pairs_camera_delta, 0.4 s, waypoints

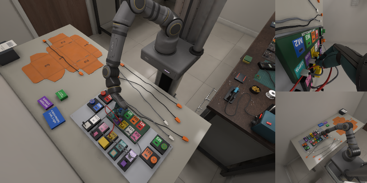R -100 123 688, -35 90 24, 81 42 -41, 0, tips 13 34 105, 14 42 105, 5 37 59. Base. Camera 696, 5 -57 -82

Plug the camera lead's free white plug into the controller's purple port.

position x=-2 y=+6 z=+9 rotation rx=-1.0 ry=-0.1 rz=-1.2 grip=+1 thumb thumb_x=+1 thumb_y=+15 thumb_z=-6 index index_x=+3 index_y=-15 index_z=-7 middle middle_x=+0 middle_y=+0 middle_z=-4
